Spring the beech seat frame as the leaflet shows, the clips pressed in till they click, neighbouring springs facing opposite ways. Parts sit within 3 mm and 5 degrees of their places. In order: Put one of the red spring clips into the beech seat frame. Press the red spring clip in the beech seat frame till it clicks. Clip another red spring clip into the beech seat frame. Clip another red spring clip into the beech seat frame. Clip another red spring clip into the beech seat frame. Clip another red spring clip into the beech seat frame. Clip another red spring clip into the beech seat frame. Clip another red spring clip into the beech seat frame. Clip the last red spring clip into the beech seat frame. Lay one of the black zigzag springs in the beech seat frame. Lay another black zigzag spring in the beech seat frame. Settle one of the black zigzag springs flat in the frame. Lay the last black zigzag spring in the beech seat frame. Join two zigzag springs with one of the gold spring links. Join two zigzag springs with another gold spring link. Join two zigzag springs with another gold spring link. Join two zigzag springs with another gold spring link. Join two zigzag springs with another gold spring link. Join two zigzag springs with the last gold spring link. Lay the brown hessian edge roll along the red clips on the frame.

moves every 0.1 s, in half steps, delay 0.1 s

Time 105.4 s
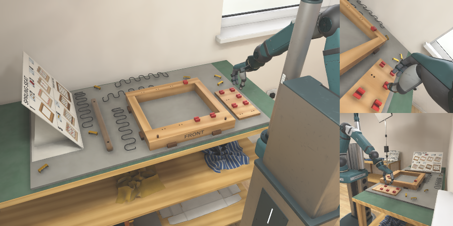C538 R576684541500600500464500593032t515523624i521570625m504570625e615578450

hold
hold
hold
hold
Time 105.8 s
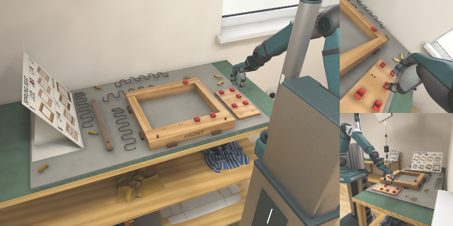C538 R575684540500600500464500593032t515523624i521570625m504570625e614577450

hold
R506518502
R514538503
R516552505502500498500
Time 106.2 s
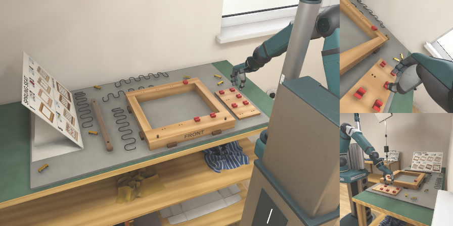C538 R576687540500600500464500593032t515523624i521570625m504570625e614578451

R514552505
R510548503
R506538502
R502520500500500500500
